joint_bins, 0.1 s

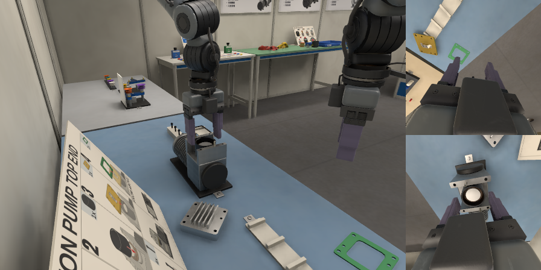R joints 83 5 -122 91 -57 -8 108, 389 -8 146, 0 0 -100, 93 -37 0, 68. L joints 83 64 -115 119 -63 -15 65, 342 318 202, -2 -3 -100, -97 -24 2, 61. Torso joints 655. Base. Camera 854 408 434, -67 -61 -42, -66 75 -3

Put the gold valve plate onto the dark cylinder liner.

134 137 130 142 125 127 131 184 125 123 129 109 132 138 115 127 128 128 128 128
